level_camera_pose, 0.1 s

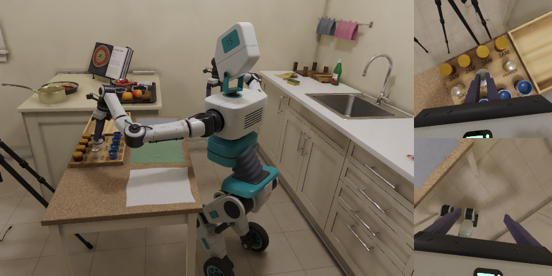R 80 604 1772, 0 100 0, 63 0 77, 128. L -528 655 1307, -31 95 3, 12 0 99, 17. Base. Camera 744, 2 44 90, 100 -4 0
R520651693500600500563500577128 L368664577469595503512500599017 B500500500

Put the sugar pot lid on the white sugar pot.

L368665577469595503512500599013
